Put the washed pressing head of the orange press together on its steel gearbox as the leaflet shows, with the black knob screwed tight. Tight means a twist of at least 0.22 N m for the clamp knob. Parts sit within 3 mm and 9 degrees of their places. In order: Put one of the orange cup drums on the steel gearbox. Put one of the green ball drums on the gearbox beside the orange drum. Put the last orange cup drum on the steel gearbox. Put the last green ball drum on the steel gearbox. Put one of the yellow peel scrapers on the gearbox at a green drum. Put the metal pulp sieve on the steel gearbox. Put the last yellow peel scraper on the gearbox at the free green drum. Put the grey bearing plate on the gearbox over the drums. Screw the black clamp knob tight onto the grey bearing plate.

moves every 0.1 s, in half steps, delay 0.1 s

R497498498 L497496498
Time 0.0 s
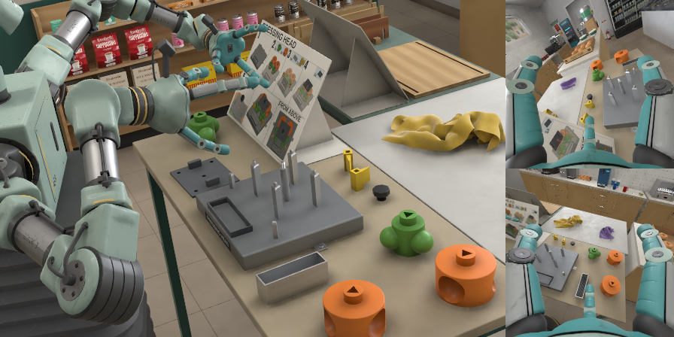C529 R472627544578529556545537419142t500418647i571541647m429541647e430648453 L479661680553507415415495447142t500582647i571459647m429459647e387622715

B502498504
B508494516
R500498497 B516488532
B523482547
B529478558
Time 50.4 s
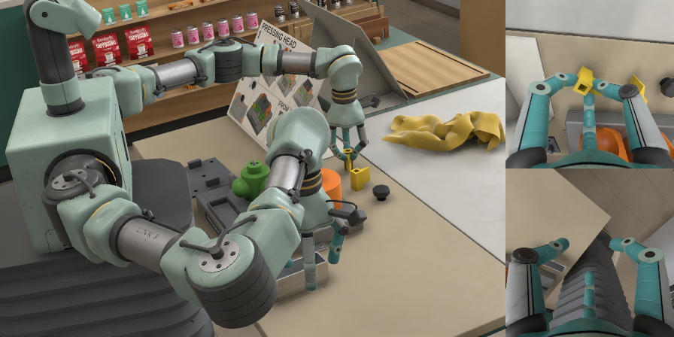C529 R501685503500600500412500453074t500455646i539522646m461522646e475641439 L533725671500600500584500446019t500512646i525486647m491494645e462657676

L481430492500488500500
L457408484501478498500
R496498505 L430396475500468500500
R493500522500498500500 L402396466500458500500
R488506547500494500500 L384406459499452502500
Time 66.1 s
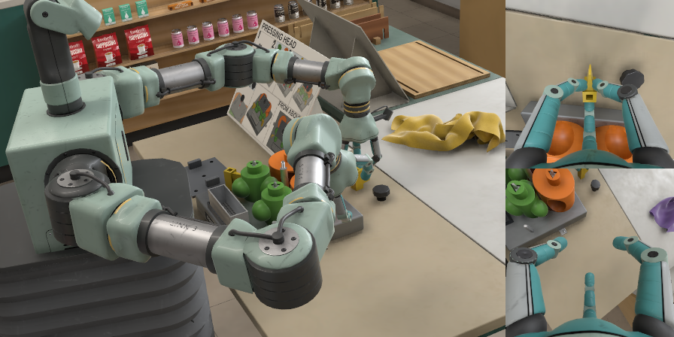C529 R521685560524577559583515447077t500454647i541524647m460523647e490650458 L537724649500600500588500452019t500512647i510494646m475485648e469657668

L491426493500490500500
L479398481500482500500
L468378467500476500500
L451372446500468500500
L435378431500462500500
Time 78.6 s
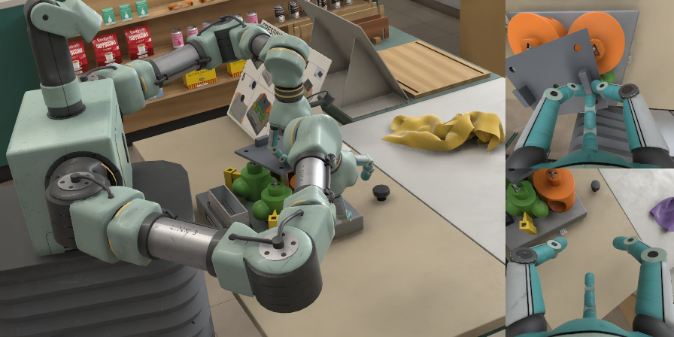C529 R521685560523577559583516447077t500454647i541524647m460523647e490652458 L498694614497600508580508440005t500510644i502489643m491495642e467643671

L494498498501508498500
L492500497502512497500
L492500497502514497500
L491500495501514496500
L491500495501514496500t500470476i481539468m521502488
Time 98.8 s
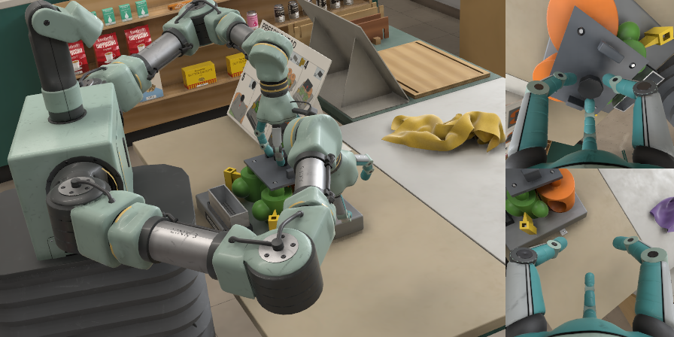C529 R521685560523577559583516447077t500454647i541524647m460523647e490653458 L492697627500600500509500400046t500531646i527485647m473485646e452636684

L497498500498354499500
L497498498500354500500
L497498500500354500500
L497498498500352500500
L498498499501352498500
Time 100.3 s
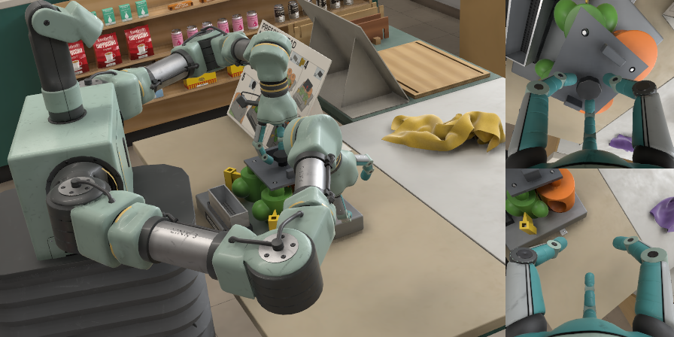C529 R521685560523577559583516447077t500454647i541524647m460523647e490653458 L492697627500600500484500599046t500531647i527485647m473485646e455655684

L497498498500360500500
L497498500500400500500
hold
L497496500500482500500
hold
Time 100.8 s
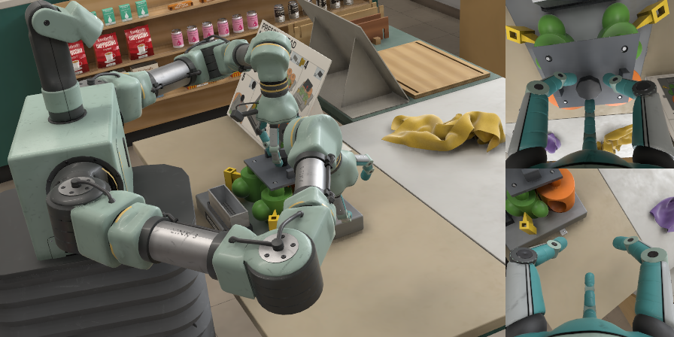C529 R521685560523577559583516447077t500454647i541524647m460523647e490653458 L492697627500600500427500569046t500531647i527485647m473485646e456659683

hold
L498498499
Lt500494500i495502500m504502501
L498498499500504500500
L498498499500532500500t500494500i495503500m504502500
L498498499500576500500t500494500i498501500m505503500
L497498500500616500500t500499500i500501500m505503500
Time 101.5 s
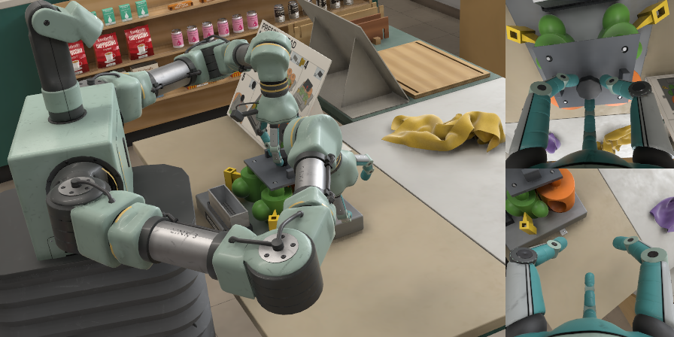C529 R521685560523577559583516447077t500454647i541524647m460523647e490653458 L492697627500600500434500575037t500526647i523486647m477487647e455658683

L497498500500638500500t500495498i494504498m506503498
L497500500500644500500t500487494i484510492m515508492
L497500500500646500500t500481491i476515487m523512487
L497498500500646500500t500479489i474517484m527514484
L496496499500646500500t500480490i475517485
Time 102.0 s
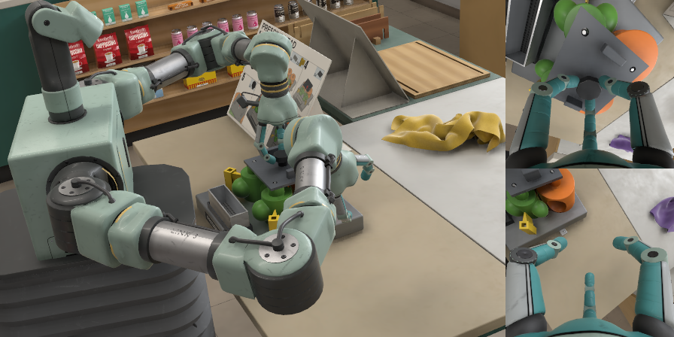C529 R521685560523577559583516447077t500454647i541524647m460523647e490653458 L493698627500600500526500597033t500523646i521486646m478488647e454650684

L496496499500646500500
L496496499500648500500
L496496499500648500500
L494496501500648500500
L496496502500646500500
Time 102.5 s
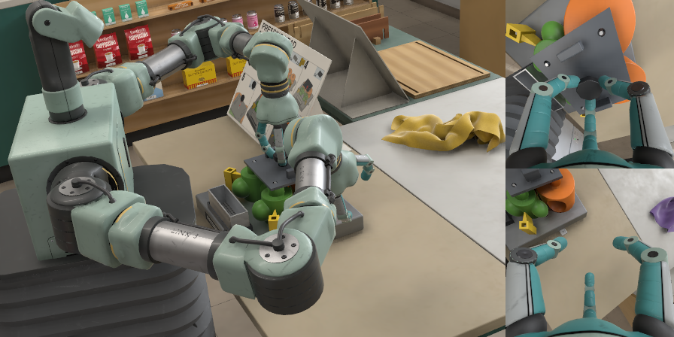C529 R521685560523577559583516447077t500454647i541524647m460523647e490653458 L493698626500600500597500523033t500523646i521487646m478488646e453644685

L496496502500646500500
L496496502500646500500m527512485
L496496502500648500500
L496496502500648500500
L496496502500648500500
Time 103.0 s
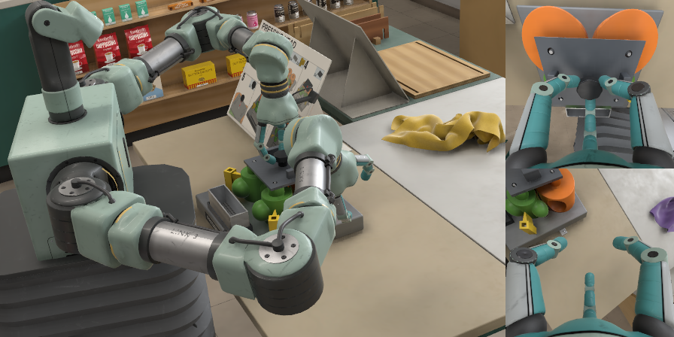C529 R521685560523577559583516447077t500454647i541524647m460523647e490653458 L492698626500600500567500426033t500524646i521487646m478489646e452638684

L496496502501646498500
L498496503501646498500
L499496502500646500500
L499496502500648500500
L499496502500648500500
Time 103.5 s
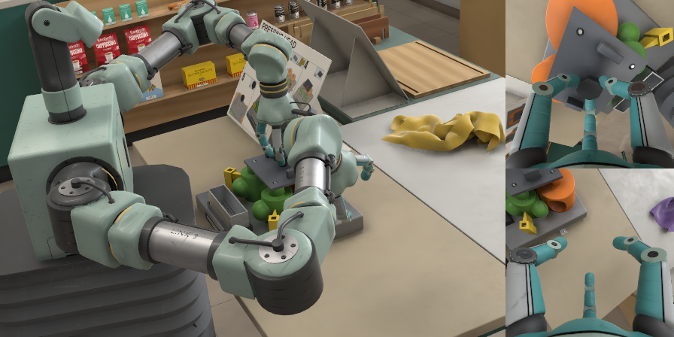C529 R521685560523577559583516447077t500454647i541524647m460523647e490653458 L492698626500600500468500405033t500524646i522488646m479489646e451633684

L499496502501648498500
L499496502501648498500
L499496502501648498500
L497496500502622501500m526511485
L497496500502576501500
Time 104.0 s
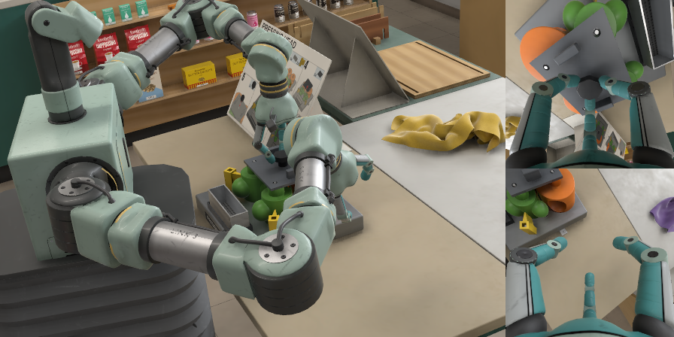C529 R521685560523577559583516447077t500454647i541524647m460523647e490653458 L492698626501600500401500483033t500524646i522488646m479488646e451629683

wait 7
L497494500
hold
hold
L497494500500498500500t500489496i486508494m514506494
L497494500501488498500t500499500i499500500m501500500
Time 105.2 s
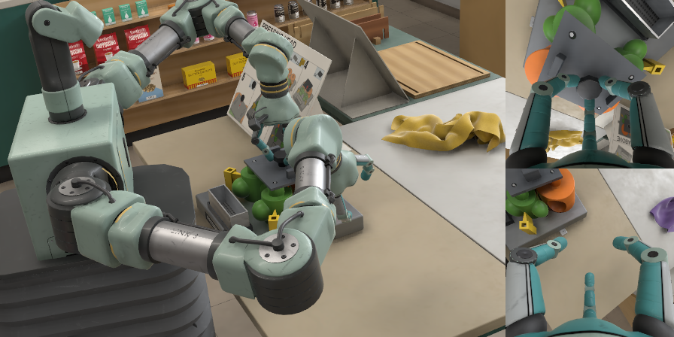C529 R521685560523577559583516447077t500454647i541524647m460523647e490653458 L492698627500600500400500506033t500524646i522487646m479488646e451629683

L497494500501448498500t500502500i501499500m499499500
L497494500500404500500t500503500i501499500m498499500
L497496500498370499500t500503499i502498499m497499499
L500498500498358499500t500504500i503498500m495498500
L497500500500354500500t500504500i503498500
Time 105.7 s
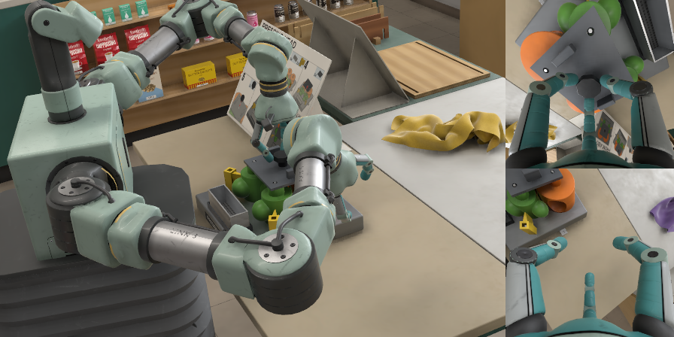C529 R521685560523577559583516447077t500454647i541524647m460523647e490653458 L492697627500600500412500453040t500528646i526486647m477486646e451631684

L498498499500354500500i501499500
L497498500500352500500
L498498499500352500500
L498498499500352500500
L498498499500354500500
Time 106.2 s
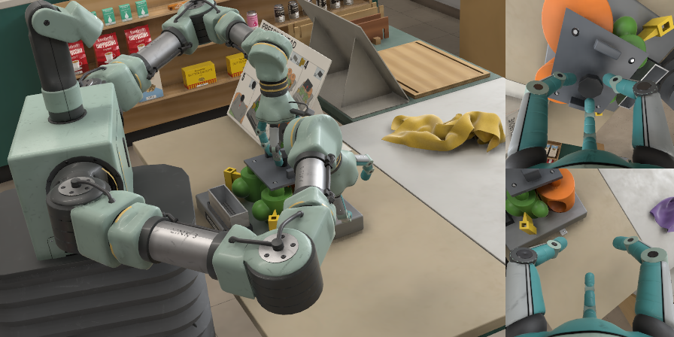C529 R521685560523577559583516447077t500454647i541524647m460523647e490653458 L492697627500600500499500400046t500531646i527484647m473484647e452636684

L497498500500354500500
L497498500501354498500
L496498499501352498500
L497496498500352500500
L498498499498352499500
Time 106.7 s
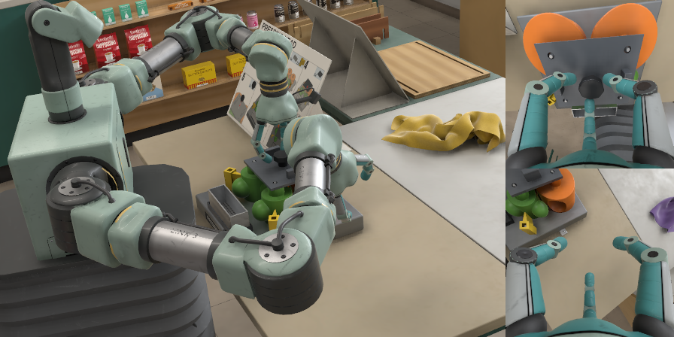C529 R521685560523577559583516447077t500454647i541524647m460523647e490653458 L492697627500600500587500451046t500531646i527484647m473484647e452641685

L498498499498354499500
L497498500500354500500
L497498500500354500500
L498498499500354500500
L498498499500352500500
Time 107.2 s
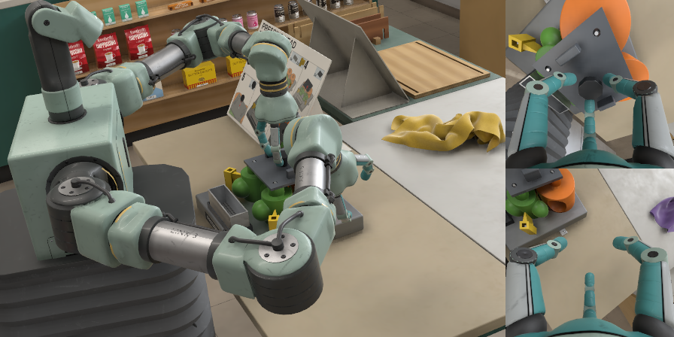C529 R521685560523577559583516447077t500454647i541524647m460523647e490653458 L492697627500600500585500553046t500531646i527484647m473484647e453647685

L497498498500352500500
L497498498500352500500
L498498499500354500500
L498496499500354500500
L498498499500354500500
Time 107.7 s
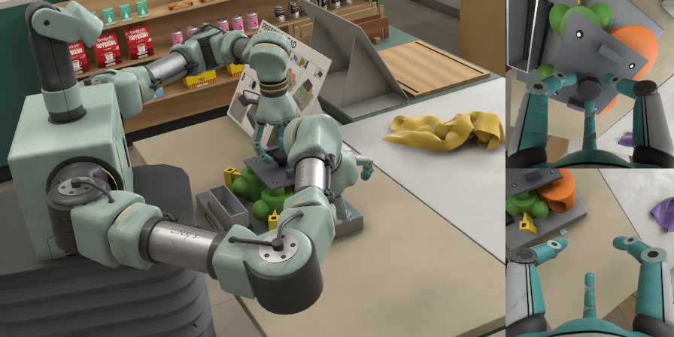C529 R521685560523577559583516447077t500454647i541524647m460523647e490653458 L492697627500600500494500600046t500531646i527484647m473484647e454654684

L498498499500360500500
L498498499500400500500
hold
hold
L497498500500496500500
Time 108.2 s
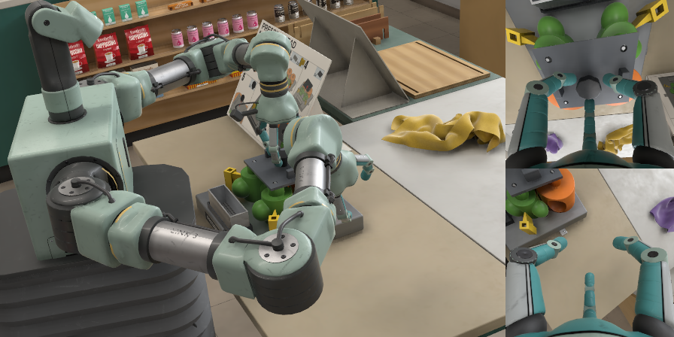C529 R521685560523577559583516447077t500454647i541524647m460523647e490653458 L492697627500600500428500569046t500531646i527484647m473484647e455658683

hold
hold
L497498500500504500500t500496500i495503500m504503500
L498498499500514500500
L498498499501552498500t500496500i495503500m504503500
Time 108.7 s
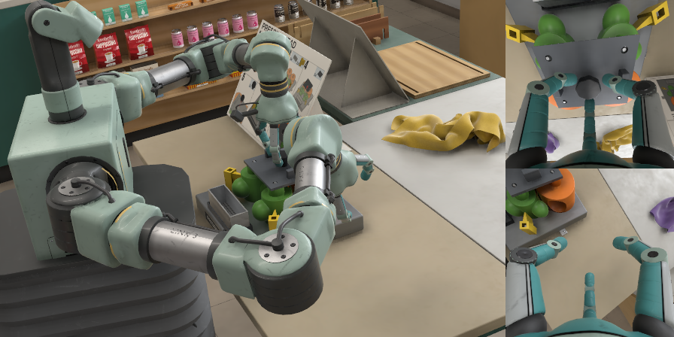C529 R521685560523577559583516447077t500454647i541524647m460523647e490653458 L492697627500600500429500570040t500528646i524486647m476486647e455658683

L498498499501596498500t500496500i499500500m504502500
L497498500500628500500t500496501m505502500
L497498500500642500500t500496500m501500499
L496498499500646500500t500497498i493505497m507503497
L496498499500648500500t500490495i482511492m518508492
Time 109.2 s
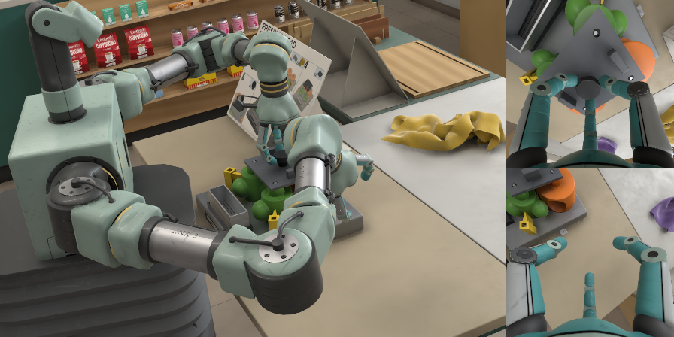C529 R521685560523577559583516447077t500454647i541524647m460523647e490653458 L492698627501600500505500600036t500524647i523486647m476488647e454652684

L496496499500648500500t500483492i475516486m527513486
L496496499500648500500t500482491i475515485m529513484
L496496499500646500500i476515486m529512484
L494496501502646501500
L494496501502646501500m529510485
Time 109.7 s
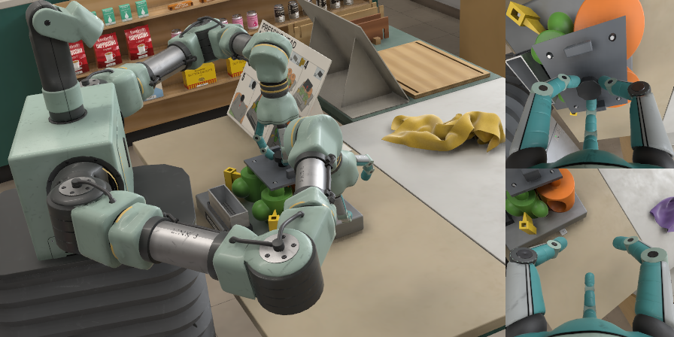C529 R521685560523577559583516447077t500454647i541524647m460523647e490653458 L493698627500600500590500543033t500523646i521487646m477490646e453645685

L494496501502648501500
L494496501500648500500
L496496502500648500500
L495496503500646500500
L495496503500646500500
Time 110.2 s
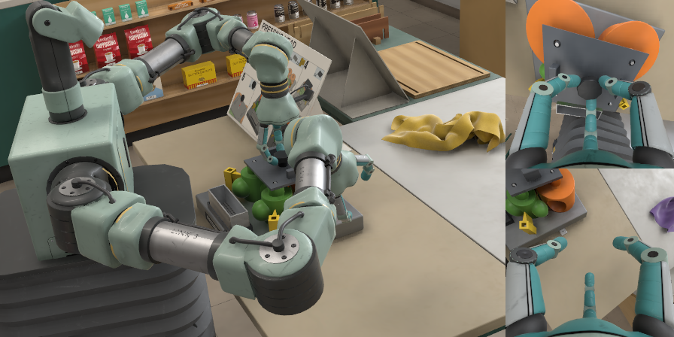C529 R521685560523577559583516447077t500454647i541524647m460523647e490653458 L493698626500600500581500442033t500524646i522488646m478490646e452639684

L495496503500646500500t500481491i475512486m528509485
L496496502500646500500
L496496502501646498500
L498496503501648498500
L496496505501648498500
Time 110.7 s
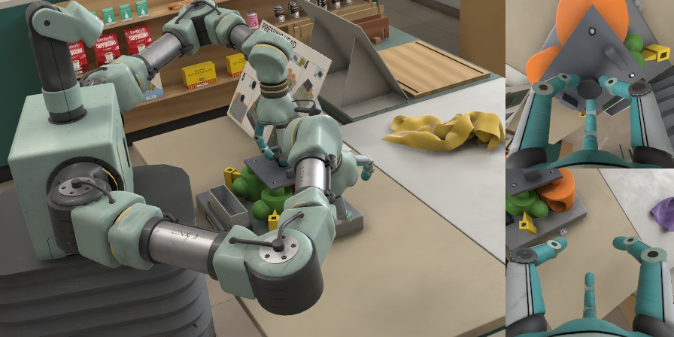C529 R521685560523577559583516447077t500454647i541524647m460523647e490653458 L492698626500600500488500401033t500524646i522488646m478490646e452635684

L498496503500648500500
L498496503502646501500
L498496503502646501500
L498496503501648498500
L498496503500640500500
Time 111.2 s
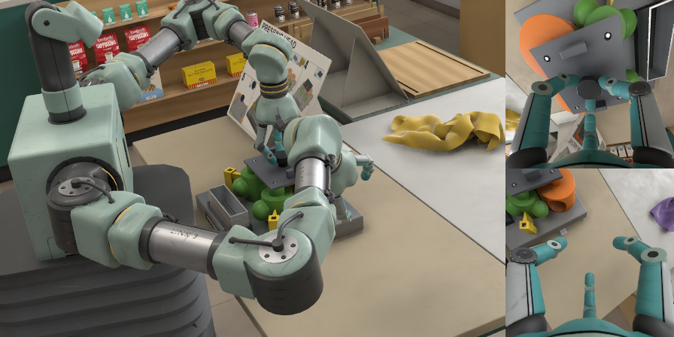C529 R521685560523577559583516447077t500454647i541524647m460523647e490653458 L492698626500600500407500463033t500523645i523488646m479489646e451630683

L499496502500600500500
L499496502500554500500
Li472512486
hold
hold
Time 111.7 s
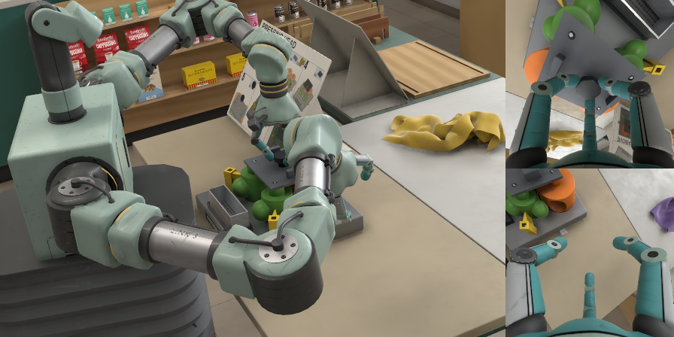C529 R521685560523577559583516447077t500454647i541524647m460523647e490653458 L492698627500600500400500507032t500523645i523487646m479488646e451629683

hold
L499494502501496498500t500491496i485506494m514506494
L499494502501486498500t500501500i499500500m501500500
L499494502500446500500t500501500i501499500m499499500
L500496500500402500500t500502500i501498500m498499500
L498496499500370500500t500503500i502498500m497499500
L498498499500358500500t500503500i502498500m496498500
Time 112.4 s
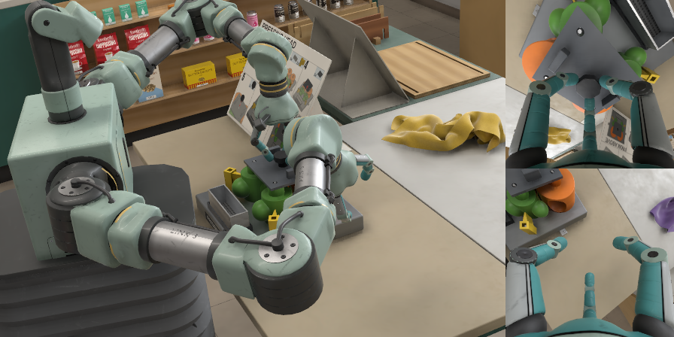C529 R521685560523577559583516447077t500454647i541524647m460523647e490653458 L492698627500600500404500472038t500526646i526486647m477487646e451630683

L498498499500354500500
L498498499500354500500m498499500
L497498500500352500500t500502500m498499500
L496498499500352500500
L497498500498352499500t500502501
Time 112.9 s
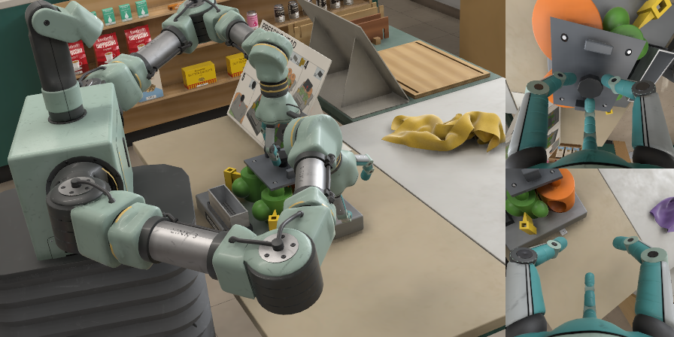C529 R521685560523577559583516447077t500454647i541524647m460523647e490653458 L492697627500600500477500403045t500529646i528484647m473485647e452635684

L498498499500354500500
L498498499500354500500
L498496499500354500500
L497498498500352500500
L497498500501352498500
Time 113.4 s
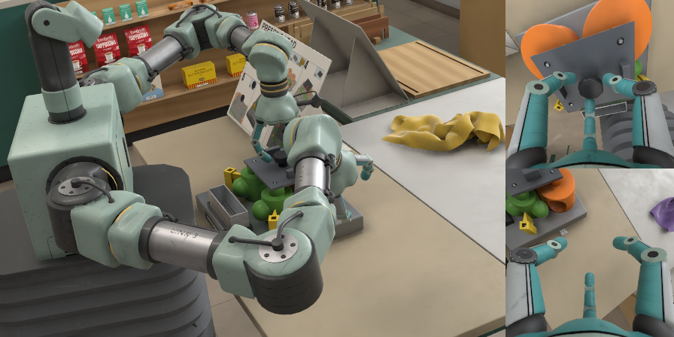C529 R521685560523577559583516447077t500454647i541524647m460523647e490653458 L492697627500600500574500433047t500531647i528484647m473485647e452640685

L497498500500352500500t500501500
L497498500500354500500
L498498499500354500500
L498498499500354500500
L498498499500352500500
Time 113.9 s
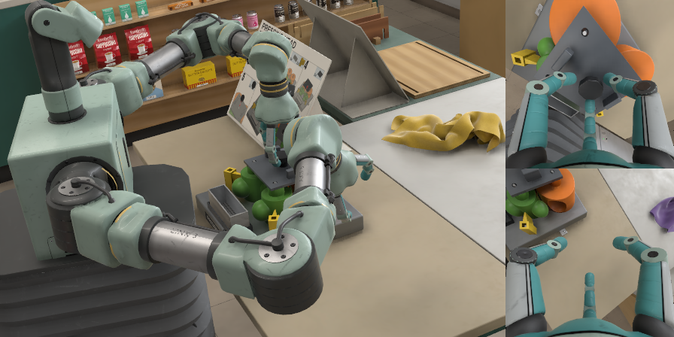C529 R521685560523577559583516447077t500454647i541524647m460523647e490653458 L492698627500600500594500533047t500532647i528484647m473485647e453646685

L498496499500352500500
L497498498500352500500
L497498498500354500500
L498498499500354500500
L498496499500354500500
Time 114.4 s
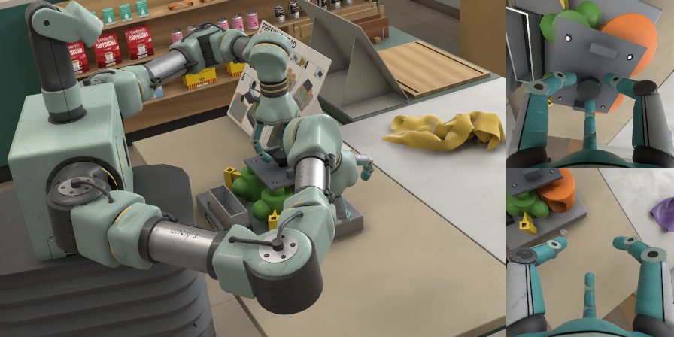C529 R521685560523577559583516447077t500454647i541524647m460523647e490653458 L492698627500600500516500599047t500532647i528484647m473485647e454653684

L498498499500354500500
L497498500500360500500
L497498500500400500500
L497498500500446500500
hold
